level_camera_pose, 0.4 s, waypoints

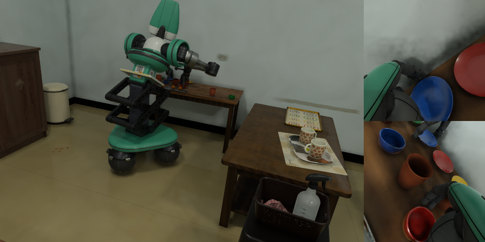R 58 655 2484, 0 100 0, -18 0 98, 68, tips 15 4 125, 23 87 125, 6 88 126, -10 40 66, -21 39 59. L -71 665 2738, 0 100 1, -33 1 -94, 96, tips 15 8 124, 24 -102 126, 6 -104 126, -10 -40 67, -22 -39 60. Base. Camera 1183, 3 38 93, 100 -8 0
R514664871500600500482500598068t500500500i500500500m500500500r500500500l500500500 L482666934500600501467501406096t500500500i500500500m500500500r500500500l500500500 B500500500

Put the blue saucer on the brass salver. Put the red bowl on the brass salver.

R514665871500600500482500598064t500504500i500498500m500497500 L482668934499600501466501406075t500491502i500503500m500504500r500500496l501500497
